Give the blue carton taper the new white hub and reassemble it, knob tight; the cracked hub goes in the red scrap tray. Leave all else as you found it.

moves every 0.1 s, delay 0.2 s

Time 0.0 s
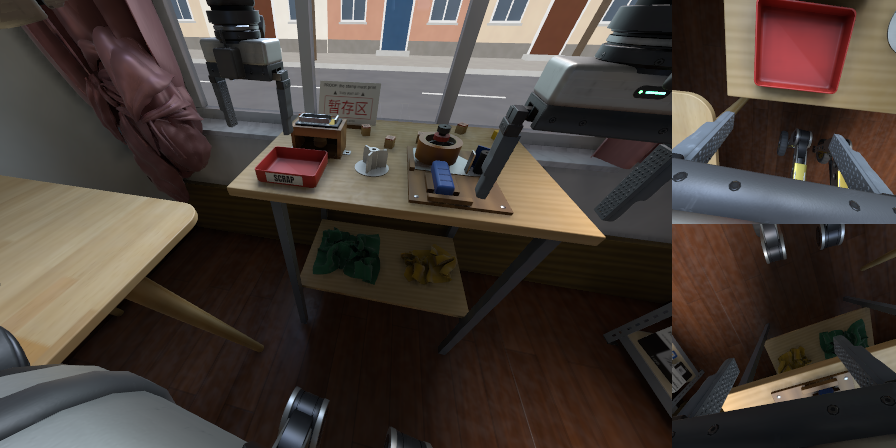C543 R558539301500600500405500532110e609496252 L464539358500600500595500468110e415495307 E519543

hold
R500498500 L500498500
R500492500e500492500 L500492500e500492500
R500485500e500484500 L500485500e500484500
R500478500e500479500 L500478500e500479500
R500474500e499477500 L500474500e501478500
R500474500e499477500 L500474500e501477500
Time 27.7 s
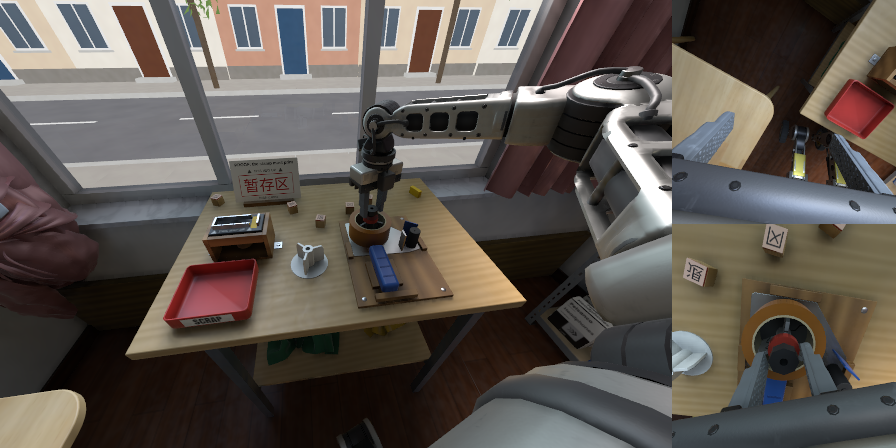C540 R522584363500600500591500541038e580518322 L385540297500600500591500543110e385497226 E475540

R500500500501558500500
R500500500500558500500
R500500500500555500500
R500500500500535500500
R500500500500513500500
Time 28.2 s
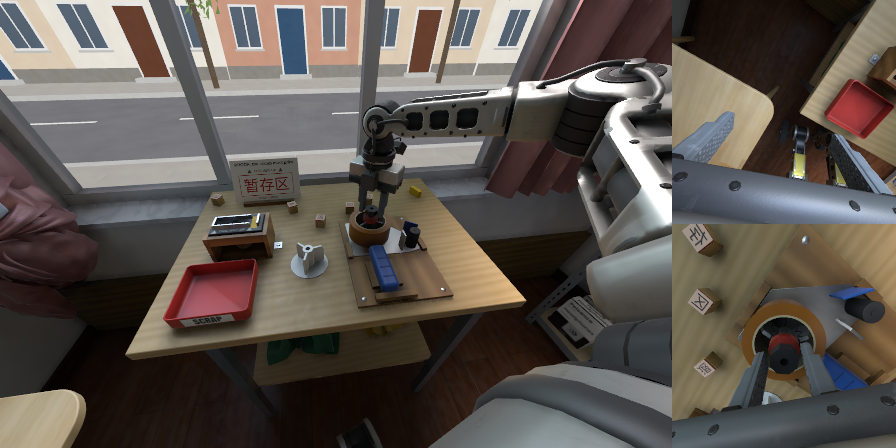C540 R522584363500600500580500440038e579516321 L385540297500600500590500543110e385497226 E475540

hold
hold
R500500500500500500480
hold
hold
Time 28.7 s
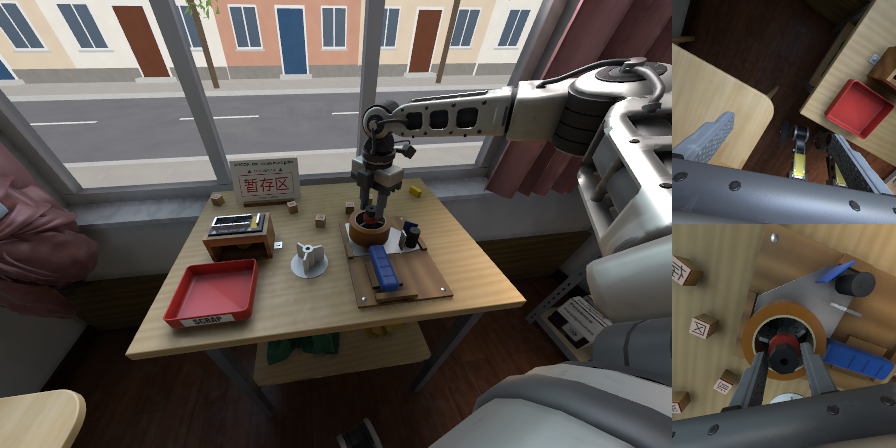C540 R522584363500600500565500424038e579516321 L385540297500600500590500543110e385497226 E475540

hold
R500500500500496500500
R500500500500475500500e499498500
R500500500500454500500
R500500500500443500500
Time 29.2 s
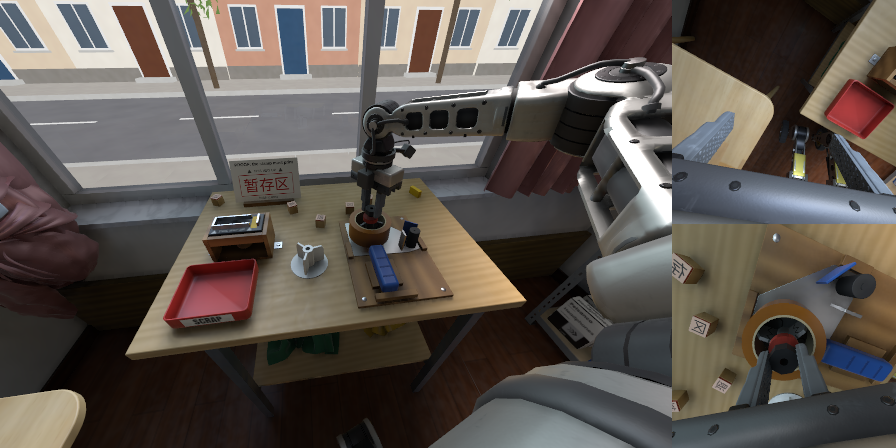C540 R522584363500600500570500428028e579516321 L385540297500600500591500543110e385497226 E475540

R500500500500441500500
R500500500500440500500
R500500500500440500500e501502500
R500500500500440500500
R500500500500440500500
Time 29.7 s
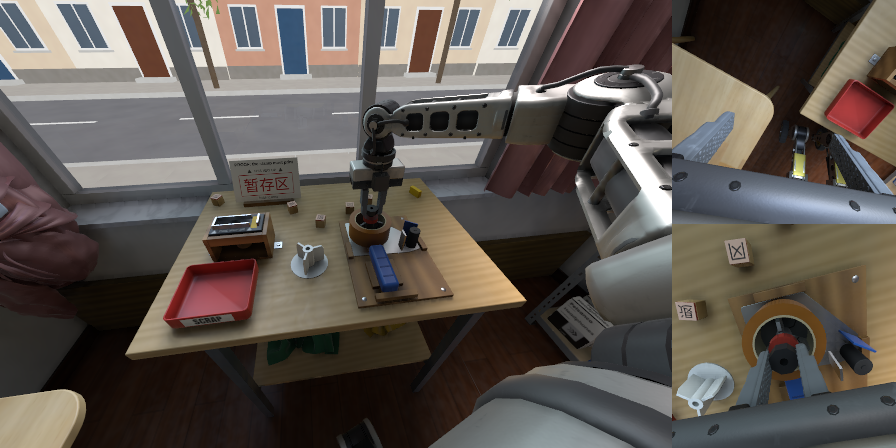C540 R522584363500600500597500524028e580517322 L385540297500600500590500543110e385497226 E475540

R500500500500440500500
R500500500500441500500e500500500
R500500500500441500500
R500500500500440499500
R500500500500440499500
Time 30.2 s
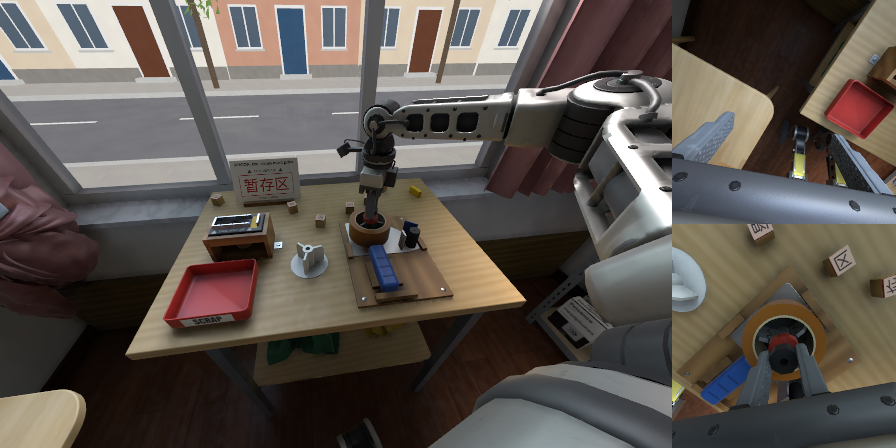C540 R522584363500600500523500597028e580518322 L385540297500600500591500543110e385497226 E475540

R500500500500440500500
R501500500500440499500e500500500
R501500500500441499500
R500500500500441499500
R500500500500440499500
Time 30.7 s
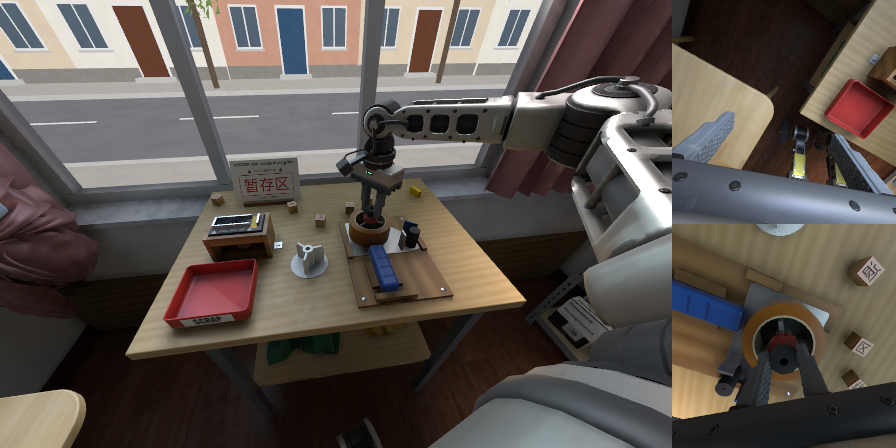C540 R522584363500600500424500565028e580520322 L385540297500600500590500543110e385497226 E475540

R500500500500440499500
R500499500500444500500e500500500
R500496500500465500500
R500493500500487500500
R500494500
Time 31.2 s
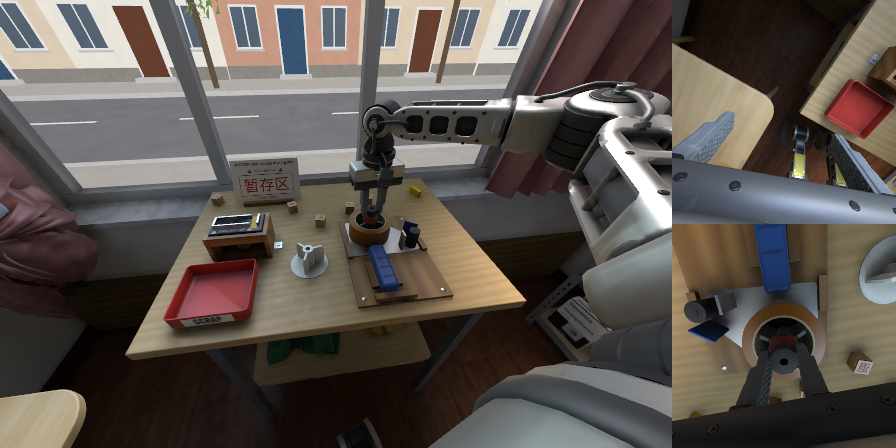C540 R522584363500600500405500469028e581521322 L385540297500600500591500543110e385497226 E475540

hold
R500500500500500500500
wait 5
R500500499
hold
hold
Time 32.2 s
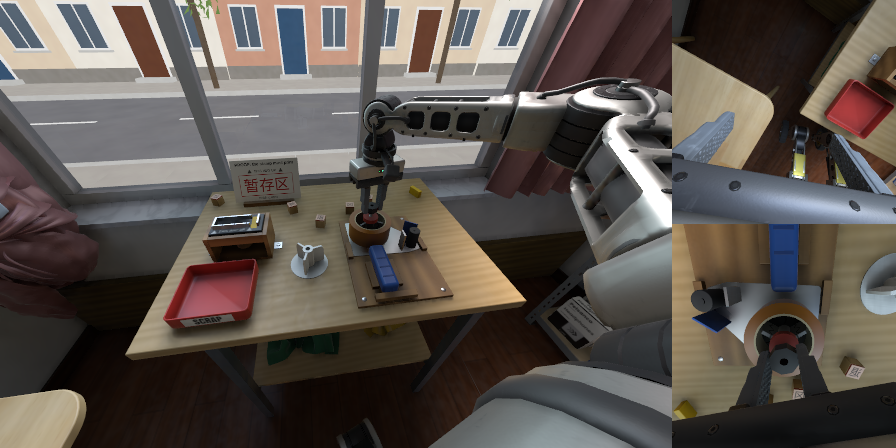C540 R522582363500600500407500464028e581520322 L385540297500600500590500543110e385497226 E475540

hold
R505494494500508500500
R510489487500518500500
R517491476500532500500
R523496467500543500500
R528499461500550500500e537503475
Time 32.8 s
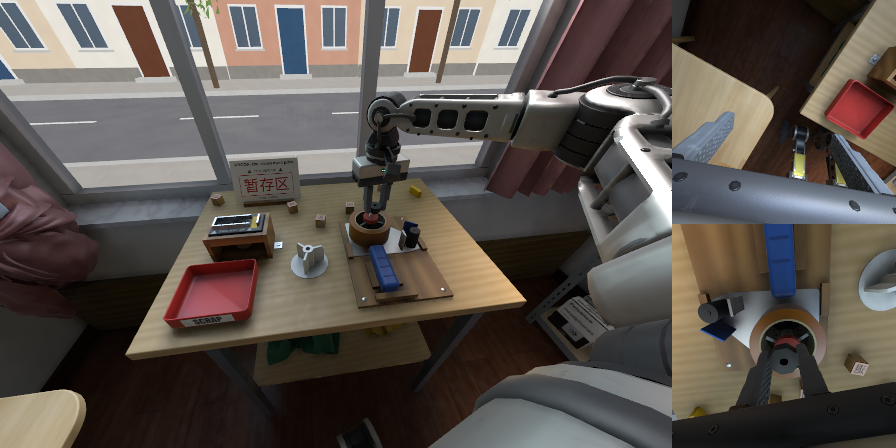C540 R524580360500600500403500476028e584520320 L385540297500600500591500543110e385497226 E475540

R529499460500554500500e537506472
R529500460500554500500e535509470
R528502461499552500500e532511469
R525509464499548500500
R522517468499542500500
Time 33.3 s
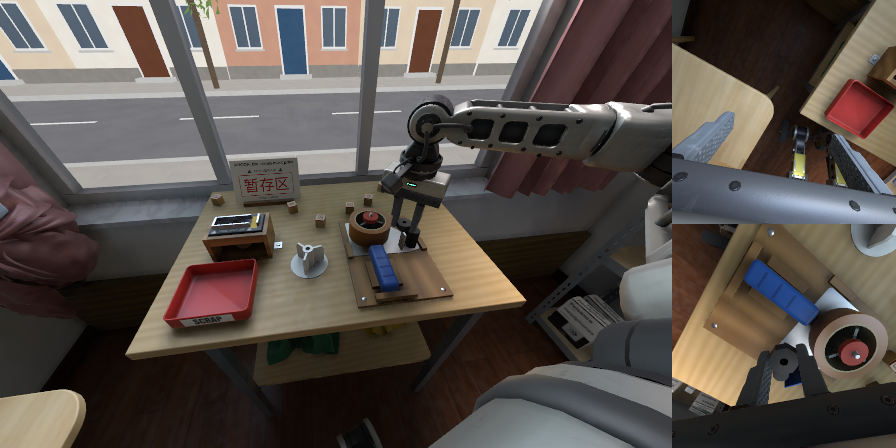C540 R538578341500600501420500560028e602522307 L385540297500600500590500543110e385497226 E475540

R516528477500530500500
R509536487500518500500
R504539495500508500500
R501536499
R500526500
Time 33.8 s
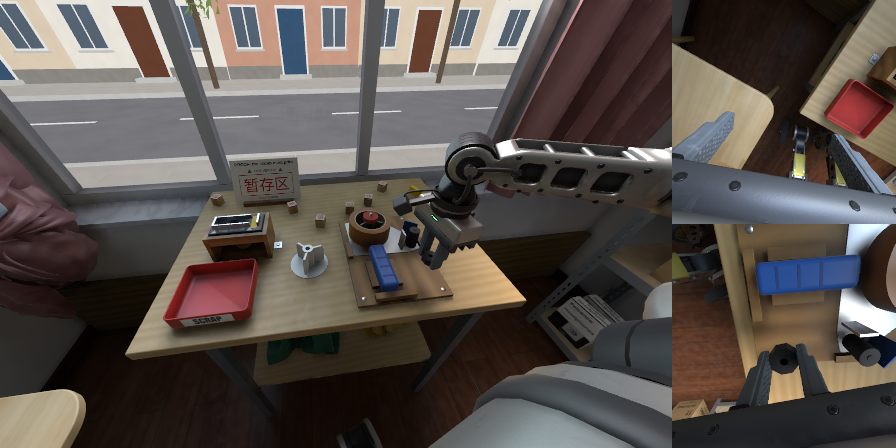C540 R548589326500600500473500596028e612530295 L385540297500600500591500543110e385497226 E475540

R500515500500500500500
R500506500
hold
hold
R500500501500500500515
